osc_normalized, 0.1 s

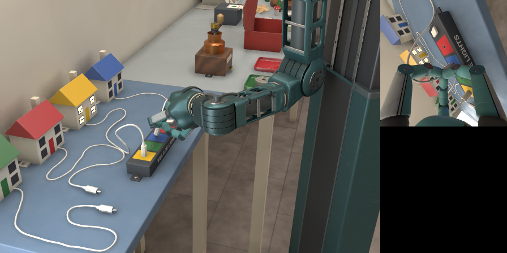R 345 -115 67, 46 -62 -63, 35 79 -51, 2, tips 0 -11 135, 5 3 133, -9 5 136. Base. Camera 544 856 606, -24 -84 -48, -96 28 0

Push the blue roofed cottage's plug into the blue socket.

[0.000, 0.000, 0.000, 0.000, 0.000, 0.000, 1.00, 0.000, 0.000, 0.000, 0.000, 0.000, 0.000, 0.000, 0.000, 0.000, 0.000, 0.000, 0.000]
